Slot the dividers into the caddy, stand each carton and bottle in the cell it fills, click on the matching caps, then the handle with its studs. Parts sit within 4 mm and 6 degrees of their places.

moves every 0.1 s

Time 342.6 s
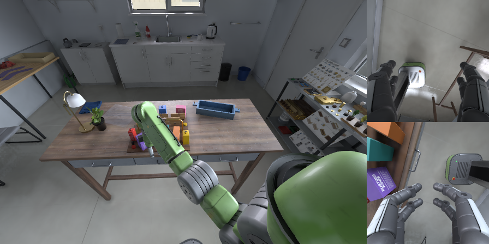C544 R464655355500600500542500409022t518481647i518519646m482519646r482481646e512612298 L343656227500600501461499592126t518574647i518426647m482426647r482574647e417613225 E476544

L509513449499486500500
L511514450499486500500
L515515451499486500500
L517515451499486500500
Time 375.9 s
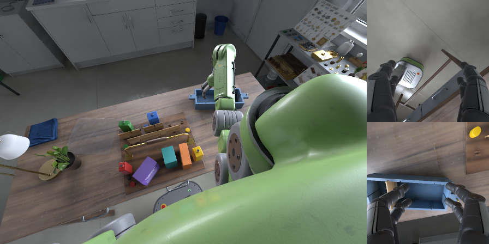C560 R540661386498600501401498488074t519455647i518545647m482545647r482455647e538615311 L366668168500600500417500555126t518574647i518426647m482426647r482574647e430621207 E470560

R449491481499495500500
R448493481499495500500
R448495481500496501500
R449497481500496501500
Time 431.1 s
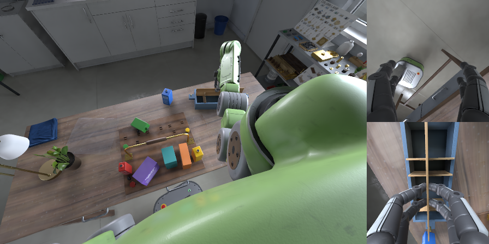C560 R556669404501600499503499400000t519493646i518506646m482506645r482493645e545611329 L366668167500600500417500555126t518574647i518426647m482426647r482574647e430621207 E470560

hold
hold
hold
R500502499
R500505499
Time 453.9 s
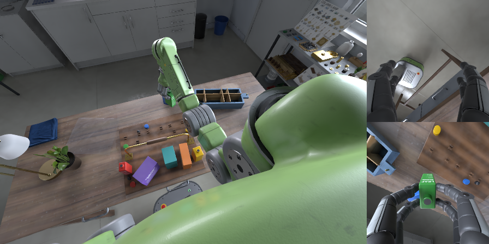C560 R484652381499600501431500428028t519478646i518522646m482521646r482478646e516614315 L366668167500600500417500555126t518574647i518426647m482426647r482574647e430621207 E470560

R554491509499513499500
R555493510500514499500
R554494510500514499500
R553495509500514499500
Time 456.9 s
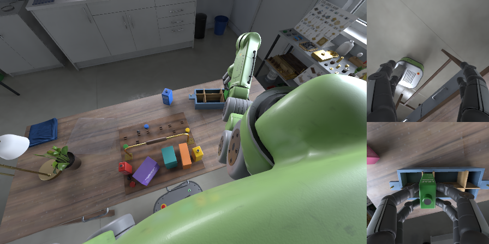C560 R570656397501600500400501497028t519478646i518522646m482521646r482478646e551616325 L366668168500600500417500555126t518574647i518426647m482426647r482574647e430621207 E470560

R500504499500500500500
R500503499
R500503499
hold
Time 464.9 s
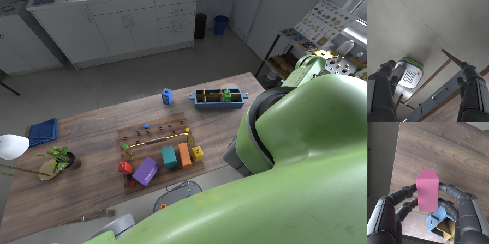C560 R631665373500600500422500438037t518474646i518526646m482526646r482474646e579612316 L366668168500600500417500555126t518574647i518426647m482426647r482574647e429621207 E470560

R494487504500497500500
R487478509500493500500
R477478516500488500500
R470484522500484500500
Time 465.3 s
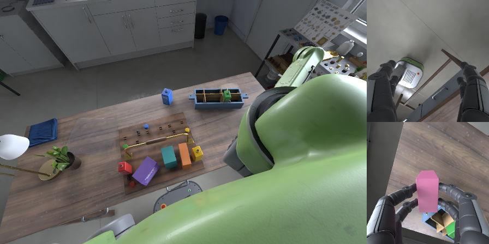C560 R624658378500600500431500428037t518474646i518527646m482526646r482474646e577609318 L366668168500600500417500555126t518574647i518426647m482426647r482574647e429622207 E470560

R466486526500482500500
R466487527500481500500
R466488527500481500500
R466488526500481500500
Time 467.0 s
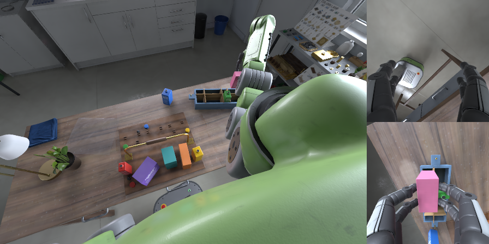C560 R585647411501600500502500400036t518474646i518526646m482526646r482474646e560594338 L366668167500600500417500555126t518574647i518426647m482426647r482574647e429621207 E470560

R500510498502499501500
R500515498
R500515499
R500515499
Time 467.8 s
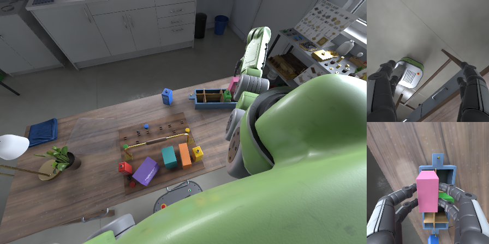C560 R585658411500600501502501400036t518474646i518526646m482526646r482474646e560600337 L366668167500600500417500555126t518574647i518426647m482426647r482574647e429621207 E470560

R499501498
R499500499
hold
R500498499
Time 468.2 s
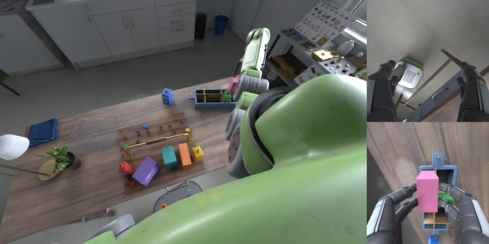C560 R585659411500600501502501400036t518474646i518526646m482526646r482474646e560601337 L366668167500600500417500555126t518574647i518426647m482426647r482574647e430621207 E470560

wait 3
R499498498
R499497498
hold
hold
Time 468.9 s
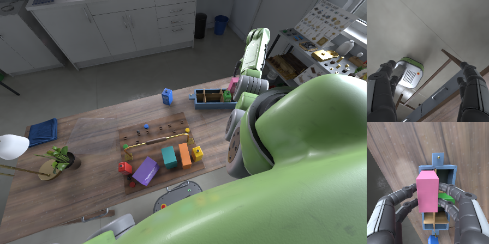C560 R585659411500600501502501400036t518474646i518526646m482526646r482474646e560601337 L366668167500600500417500555126t518574647i518426647m482426647r482574647e430621207 E470560

hold
R500505498
R500513498499500500500
R499518498
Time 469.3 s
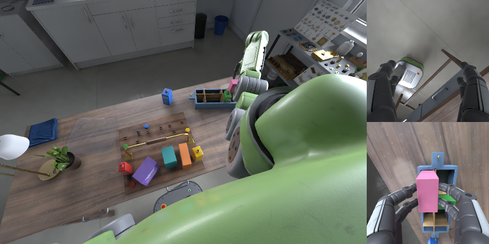C560 R585663411500600500502500400036t518474646i518526646m482526646r482474646e560602337 L366668167500600500417500555126t518574647i518426647m482426647r482574647e430621207 E470560

R500519499
R500519499
R500518499
R500516499
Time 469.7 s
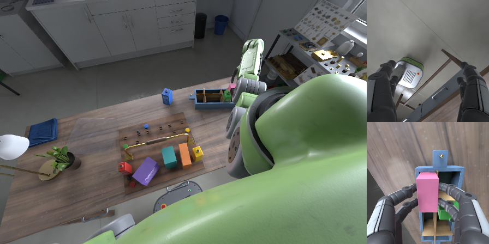C560 R585672411500600500502500400036t518474646i518526646m482526646r482474646e560604338 L366668167500600500417500555126t518574647i518426647m482426647r482574647e429621207 E470560

R500512499
R500505499
hold
hold
Rt500504499i500494498m500494498r500505499
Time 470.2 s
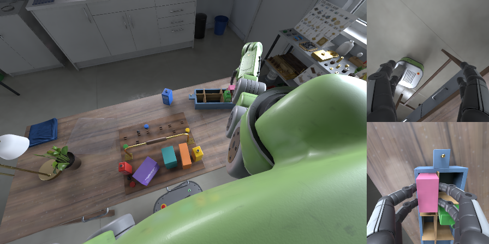C560 R585674411500600500502500400037t518474646i518527646m482527646r482474646e560605338 L366668167500600500417500555126t518574647i518426647m482426647r482574647e430622207 E470560

Rt500501500i500500501m500500501r500501500
Rt500499500i500501500m500501500r500499500
Rt500498500i500501500m500501500r500498500
Rt500498500i500502500m500502500r500498500
Rt500497500i500503500m500503500r500497500
hold
Rt500497500i500502500m500502500r500497500
Ri500502500m500502500
hold
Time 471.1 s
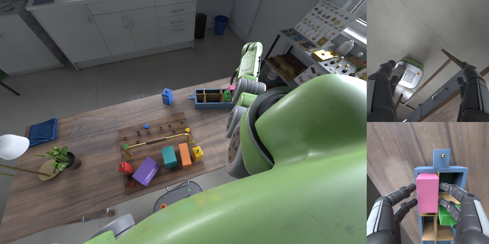C560 R585674411500600500502500400048t518468646i518532646m482532646r482468646e560605338 L366668167500600500417500555126t518574647i518426647m482426647r482574647e430621207 E470560

hold
hold
R500485499t500494500i500506500m500506500r500494500
R497472497t500488500i500511500m500511500r500488500
R487468493500502500500t500488500i500512500m500512500r500487500
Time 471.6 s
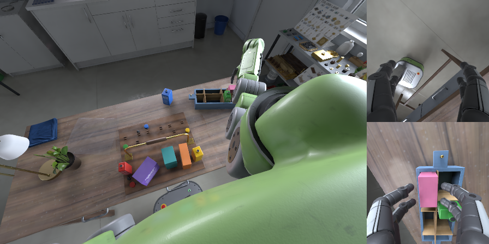C560 R584669411500600501502501400059t518462646i518537647m482537647r482463646e560605337 L366668167500600500417500555126t518574647i518426647m482426647r482574647e429621207 E470560

R474472488500503500500
R461481483500504500500r500496500
R452492480499505501500
R448499481499505501500
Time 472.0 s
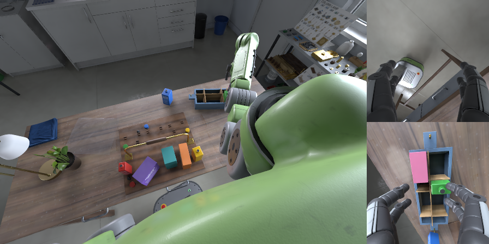C560 R569660405500600502497502400074t518455646i518545646m482545646r482455646e551610330 L366668167500600500417500555126t518574647i518426647m482426647r482574647e430622207 E470560

R447502483499505500500
R447503485499505500500
R447503487499505501500
R446504490499505501500
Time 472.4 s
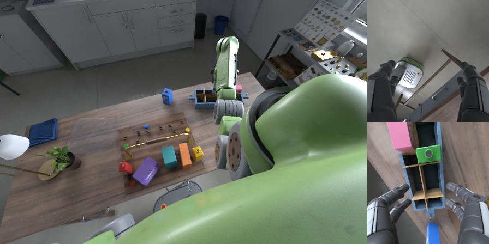C560 R547661399500600502489502401074t518455646i518545646m482545646r482455646e541616323 L366668168500600500417500555126t518574647i518426647m482426647r482574647e430622207 E470560

R446504492499506501500e478503496
R446503493499506501500e478502498
R446503495499505501500e478501499
R446503498500505501500
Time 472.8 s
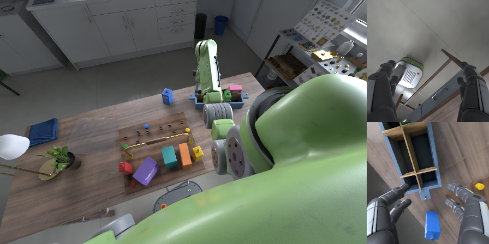C560 R523663397500600500481500402074t518455646i518545646m482545646r482455646e531618322 L366668168500600500417500555126t518574647i518426647m482426647r482574647e430622207 E470560

R446502500500505501500
R447502502500505501500
R448502504500505500500
R448502505500505501500
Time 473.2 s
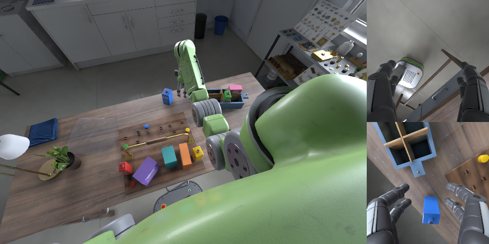C560 R500664398501600500473500404074t518455646i518545646m482545646r482455646e521617325 L366668167500600500417500555126t518574647i518426647m482426647r482574647e430622207 E470560

R449502507501505501500
R454501508501504501500
R462501508501504501500
R473504507501503501500
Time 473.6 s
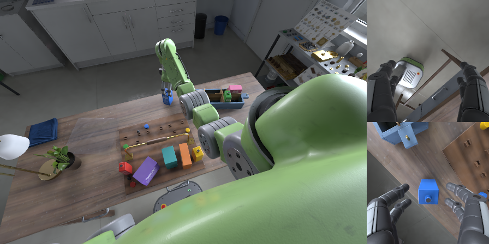C560 R480665401501600500467500406074t518455646i518545646m482545646r482455646e510611331 L366668167500600500417500555126t518574647i518426647m482426647r482574647e430622207 E470560

R483507505501502501500
R493505502
hold
hold
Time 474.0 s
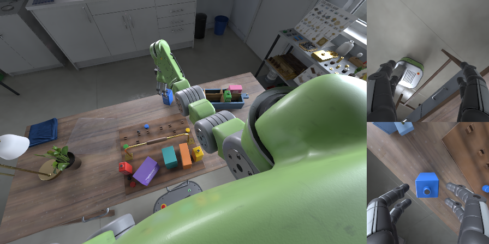C560 R475668403500600500465500406074t518455646i518545646m482545646r482455646e508609332 L366668167500600500417500555126t518574647i518426647m482426647r482574647e430621207 E470560

hold
hold
hold
R502500500
R503500501
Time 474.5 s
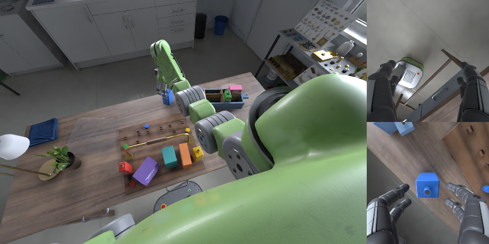C560 R475668403500600501465500406074t518455646i518545646m482545646r482455646e508609333 L366668167500600500417500555126t518574647i518426647m482426647r482574647e430621207 E470560

hold
hold
hold
R501508498
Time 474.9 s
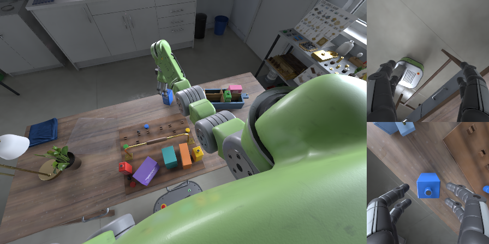C560 R475668403500600500465500406074t518455646i518545646m482545646r482455646e508609333 L366668167500600500417500555126t518574647i518426647m482426647r482574647e430621207 E470560

R500516497499501500500
R501518498
R501514500
R502508499
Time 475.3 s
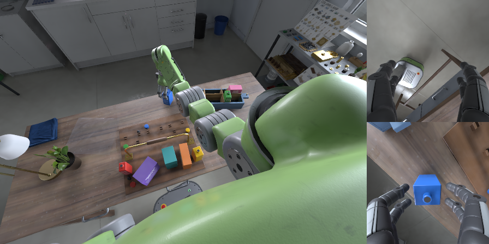C560 R475675403500600499464499407074t518455646i518545646m482545646r482455646e508610333 L366668167500600500417500555126t518574647i518426647m482426647r482574647e430621207 E470560

R501502499
hold
Rt500503500i500497500m500497500r500503500
Rt500509500i500491500m500491500r500509500
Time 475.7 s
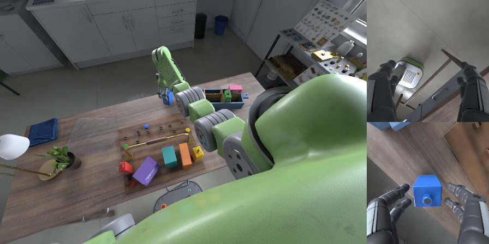C560 R475676403500600500464500407071t518457646i518544646m482544646r482456646e508611333 L366668167500600500417500555126t518574647i518426647m482426647r482574647e430621207 E470560

Rt500513500i500488500m500488500r500513500
Rt500511500i500488500m500488500r500512500
Rt500503500i500494500m500494500r500505500
Rt500507499i500488498m500488498r500511498
Rt500513497i500480495m500481495r500519496
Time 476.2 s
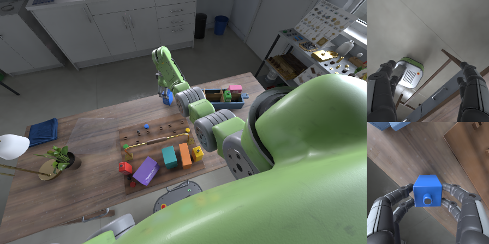C560 R475676403500600500464500407053t518466647i518534647m482534647r482465646e508611333 L366668167500600500417500555126t518574647i518426647m482426647r482574647e430621207 E470560

Rt500514497i500480495m500480495r500520495
Rm500481496
R501496499m500482496
R501491499
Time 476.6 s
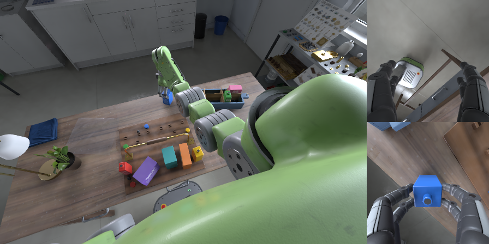C560 R475675403500600500464500407052t518466646i518534646m482533646r482466646e508611333 L366668167500600500417500555126t518574647i518426647m482426647r482574647e430621207 E470560

R501485499
R502479499
R502477499
R501479500
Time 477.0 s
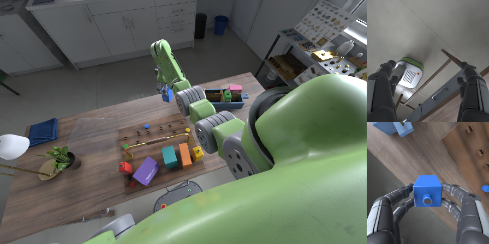C560 R475666403500600500464500407052t518466646i518534646m482533646r482466646e508609333 L366668167500600500417500555126t518574647i518426647m482426647r482574647e430621207 E470560

R501487500
hold
hold
R511496491500497500500
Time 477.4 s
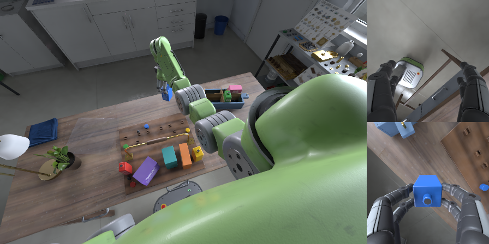C560 R475664402500600500465500406052t518466646i518534646m482533646r482466646e508608333 L366668167500600500417500555126t518574647i518426647m482426647r482574647e430621207 E470560

R523492482500495500500
R534489476500493500500
R542486474500491500500
R548485477500490499500
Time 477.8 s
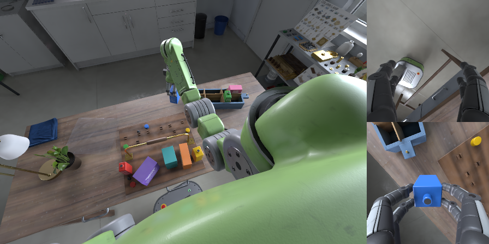C560 R490659393499600501476501403052t518466646i518534646m482533646r482466646e516616324 L366668167500600500417500555126t518574647i518426647m482426647r482574647e430621207 E470560

R550485484499490499500
R551484492498490499500
R551485499499490499500
R550486506499490499500
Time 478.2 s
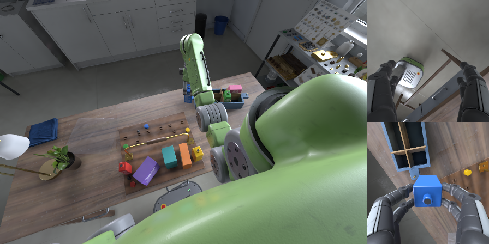C560 R511653390500600501490501400052t518466646i518534646m482533646r482466646e526614318 L366668168500600500417500555126t518574647i518426647m482426647r482574647e430622207 E470560

R548488511499491499500
R542493513500492499500
R534501512500494499500e513489507 Le500501500
R522509508500496499500
